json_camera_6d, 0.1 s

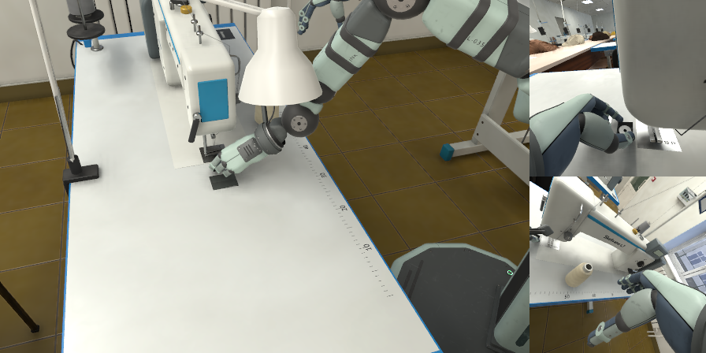R 123 -300 928, -2 76 65, -87 -33 36, 81, tips 13 -10 103, 18 89 104, 3 90 105, -11 90 102. L -93 -28 917, -49 26 83, 69 -46 55, 13, tips 14 -22 104, 12 -56 105, 6 -37 56, -9 -35 49. Camera 592, 2 -76 -65
{"right": {"position": [0.123, -0.300, 0.928], "rotation": [-0.488, 0.565, -0.665, -0.873, -0.330, 0.360], "gripper": 0.081, "thumb": [0.013, -0.010, 0.103], "index": [0.018, 0.089, 0.104], "middle": [0.003, 0.090, 0.105], "ring": [-0.011, 0.090, 0.102]}, "left": {"position": [-0.093, -0.028, 0.917], "rotation": [-0.532, -0.845, -0.043, 0.693, -0.465, 0.551], "gripper": 0.013, "thumb": [0.014, -0.022, 0.104], "index": [0.012, -0.056, 0.105], "middle": [0.006, -0.037, 0.056], "ring": [-0.009, -0.035, 0.049]}}

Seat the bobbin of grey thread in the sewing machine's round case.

{"right": {"position": [0.123, -0.300, 0.928], "rotation": [-0.488, 0.564, -0.666, -0.872, -0.331, 0.359], "gripper": 0.081, "thumb": [0.013, -0.010, 0.103], "index": [0.018, 0.089, 0.104], "middle": [0.003, 0.090, 0.105], "ring": [-0.011, 0.090, 0.102]}, "left": {"position": [-0.091, -0.029, 0.904], "rotation": [-0.519, -0.854, -0.037, 0.692, -0.445, 0.568], "gripper": 0.022, "thumb": [0.014, -0.016, 0.104], "index": [0.012, -0.064, 0.105], "middle": [0.006, -0.037, 0.058], "ring": [-0.009, -0.034, 0.053]}}
